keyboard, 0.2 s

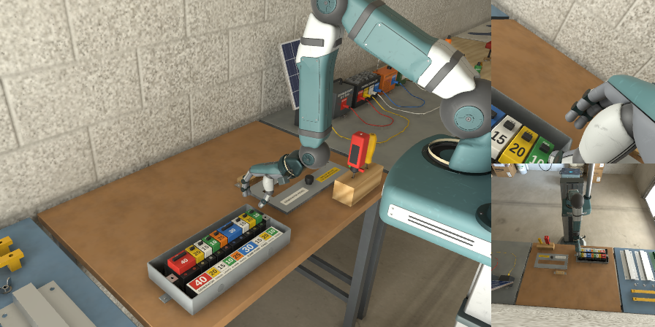R 37 677 978, -25 97 -2, -70 -17 69, 42, tips 15 19 124, 21 75 125, 4 77 125. Base. Camera 1588, 1 50 86, 100 -2 0

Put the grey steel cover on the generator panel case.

> d37 f6 w45 i6 e1 l3 z3
